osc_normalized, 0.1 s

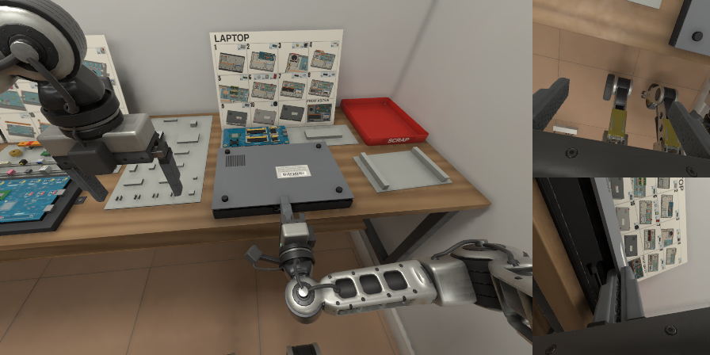R 423 -81 40, 100 0 -2, 2 0 100, 3. L 364 175 182, 0 0 -100, 0 -100 0, 110. Base. Head -6 46. Camera 120 -8 441, 69 -7 -72, -10 -100 0

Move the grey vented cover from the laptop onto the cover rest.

[-0.001, -0.012, 0.050, 0.000, 0.000, 0.000, 1.00, 0.000, 0.000, 0.000, 0.000, 0.000, 0.000, -1.00, 0.000, 0.000, 0.000, 0.000, 0.000]
